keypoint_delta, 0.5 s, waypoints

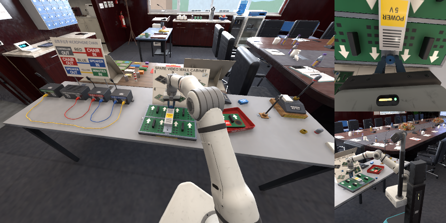R 29 575 614, -1 100 0, -100 -1 -1, 25. Base. Camera 1428, 0 71 70, 100 0 0

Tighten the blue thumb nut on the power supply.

R499500500473500489529501511 B500500500
